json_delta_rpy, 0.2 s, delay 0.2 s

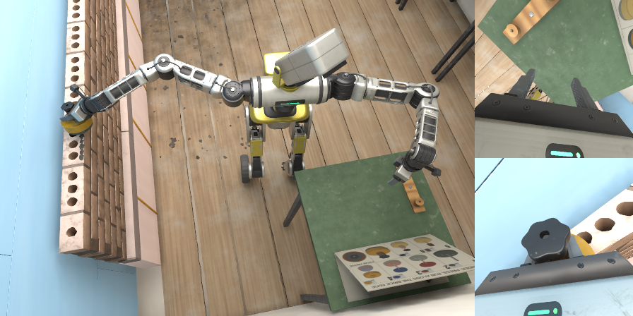R 60 -931 261, -2 -90 -44, -93 18 -33, 37. L 401 396 202, -1 1 -100, 74 -67 -1, 72. Base. Camera 783 -216 1401, -39 -1 -92, 6 100 -3

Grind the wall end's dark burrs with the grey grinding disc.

{"right": {"position": {"x": 0.7, "y": 10.8, "z": -6.6}, "rotation": {"roll": 0.1, "pitch": -0.1, "yaw": 0.3}, "grip": 0.25}, "base": {"forward": 0.1, "left": 0.1, "turn_left": 0.1}}
